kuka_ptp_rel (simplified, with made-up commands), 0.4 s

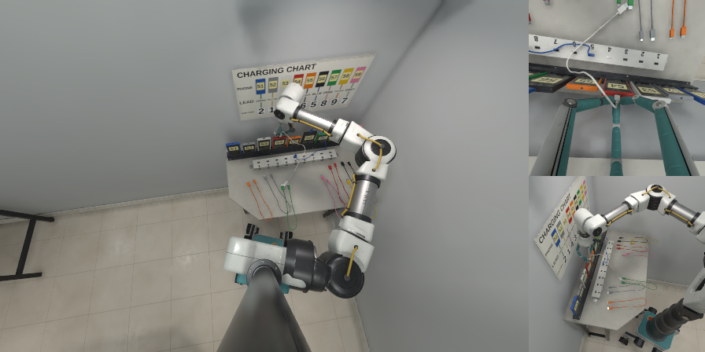R joints 96 17 -97 88 94 -79 -17, 630 39 187, 5 9 -99, 4 99 9, 3, tips 0 -11 199, 7 7 199, -3 0 196. Torso joints 431. Base. Camera 39 6 1080, 35 7 -93, 20 -98 0

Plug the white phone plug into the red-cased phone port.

PTP_REL {A1 -0.79, A2 0.92, A3 0.96, A4 -0.19, A5 0.57, A6 1.17, A7 -1.09}
GRIP(0.2)
